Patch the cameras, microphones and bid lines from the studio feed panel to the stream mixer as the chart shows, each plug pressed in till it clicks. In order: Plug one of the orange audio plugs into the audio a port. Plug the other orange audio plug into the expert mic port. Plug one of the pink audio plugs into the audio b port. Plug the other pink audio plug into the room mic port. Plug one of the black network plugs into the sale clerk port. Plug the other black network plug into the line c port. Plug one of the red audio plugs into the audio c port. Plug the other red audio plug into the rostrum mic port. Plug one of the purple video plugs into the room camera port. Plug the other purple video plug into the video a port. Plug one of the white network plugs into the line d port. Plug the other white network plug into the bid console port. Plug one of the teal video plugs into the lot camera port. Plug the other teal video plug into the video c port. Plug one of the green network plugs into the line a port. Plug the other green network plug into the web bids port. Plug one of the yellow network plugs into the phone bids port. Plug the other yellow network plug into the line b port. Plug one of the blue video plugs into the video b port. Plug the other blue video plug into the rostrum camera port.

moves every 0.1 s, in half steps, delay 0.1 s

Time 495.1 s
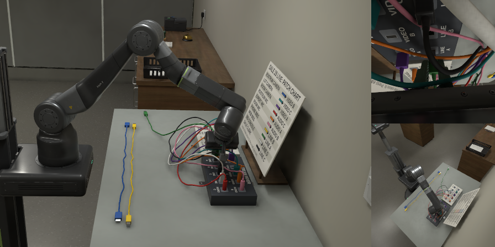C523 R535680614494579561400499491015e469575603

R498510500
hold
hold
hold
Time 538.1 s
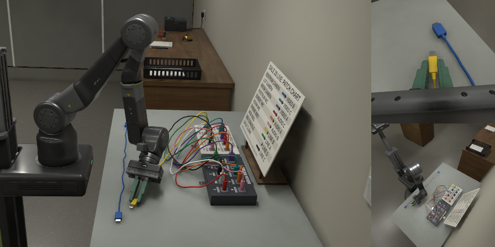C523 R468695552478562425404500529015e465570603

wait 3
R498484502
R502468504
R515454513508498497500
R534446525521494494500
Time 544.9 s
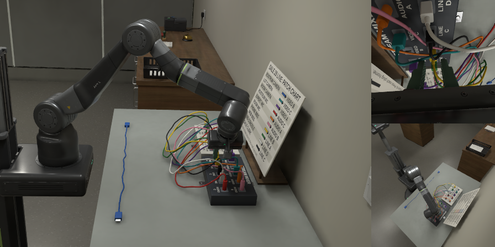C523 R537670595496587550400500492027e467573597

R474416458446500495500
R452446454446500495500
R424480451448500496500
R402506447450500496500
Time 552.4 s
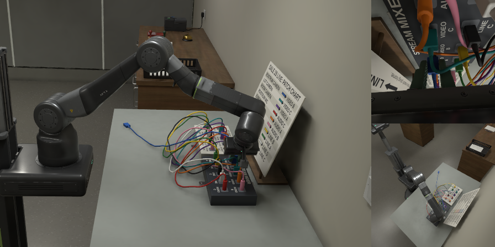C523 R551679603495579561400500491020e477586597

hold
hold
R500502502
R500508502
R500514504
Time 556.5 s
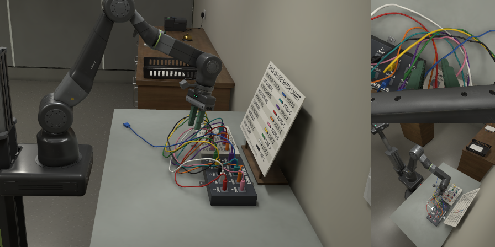C523 R511660627480597487447501585029e444555630

R404516588493568530500
R404516590497568530500
R406516592501570530500
R408514595505570531500
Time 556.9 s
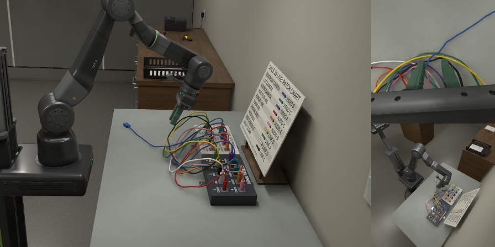C523 R490664646456590497495501600029e443556636

R409514597510570529500
R413514599512570527500
R415512599516570525500
R417512597520568522500
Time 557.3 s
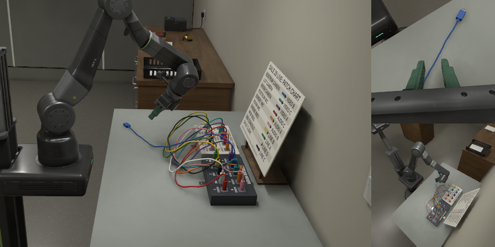C523 R471668667445579527545502589029e440554638

R424514594522566520500
R432522587521560516500
R452540564515542509500
R473556540510524505500
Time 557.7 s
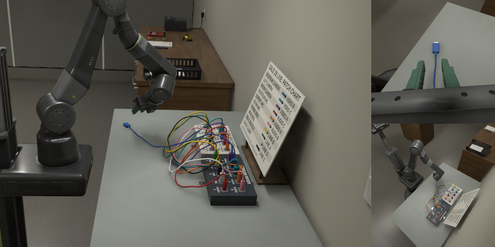C523 R454672687455565561581501559029e435552639

R490554521506512503500
R497538510
R500520504
hold
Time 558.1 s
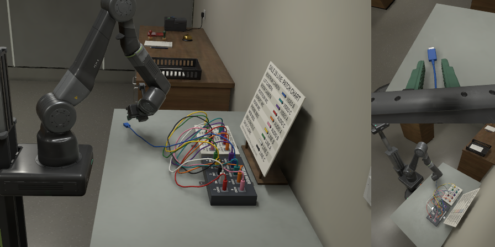C523 R450683693460562568587501550029e443558644

hold
R498498498
hold
R496502504500498500500
R491510511500496500500
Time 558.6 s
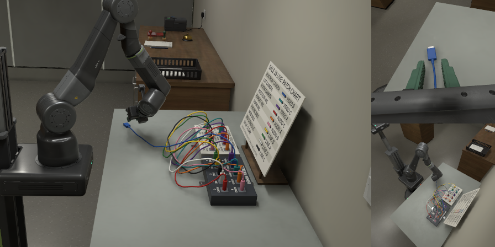C523 R450684693460562568587501550029e444558645

R482520523500494498500
R475526532500492498500
R475528532500492500500
R478528526
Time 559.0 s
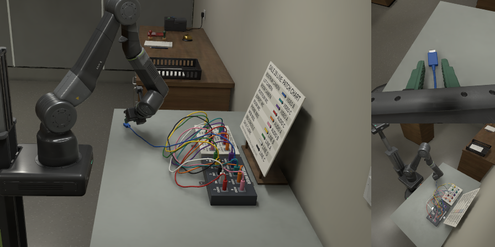C523 R446689699457562566584500554029e445561650

R484526519
R489522511
R491514507500498498500
R494508503
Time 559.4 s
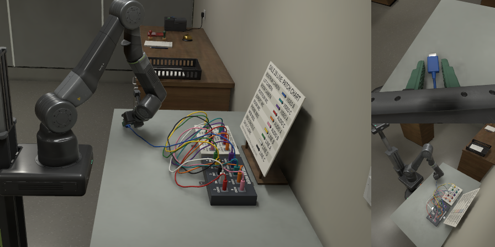C523 R443694703456562565583501555029e448566656

hold
hold
R500500498502500500471
hold
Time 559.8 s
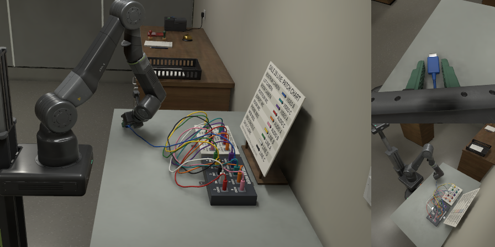C523 R443695704456562565583500556029e448566657

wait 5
R498498498
R498498496
hold
hold
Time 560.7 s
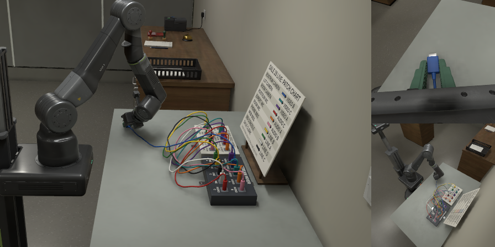C523 R443695703456562566583500556020e449567657

hold
R498486498
R500470498498502500500
R514454497494502497500
R533446495489504493500
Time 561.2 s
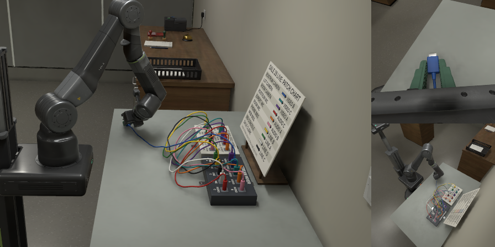C523 R443692703457562565583500555020e446564655

R567450490475510484500
R598456486464514477500
R614458486458516476500
R618458484456518476500
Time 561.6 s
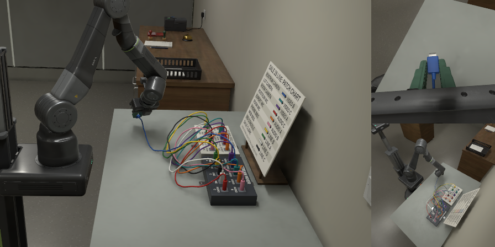C523 R457682701467576556587501550020e434555649

R620458482456518476500
R618458482454516476500
R618456480452518478500
R618456480452518480500
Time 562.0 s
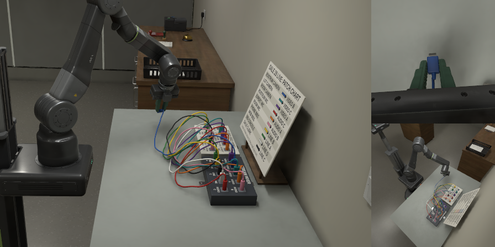C523 R482673698487594530592501538020e430553648

R618460480451516484500
R620464480451516484500
R620470480451518486500
R620474480449518488500
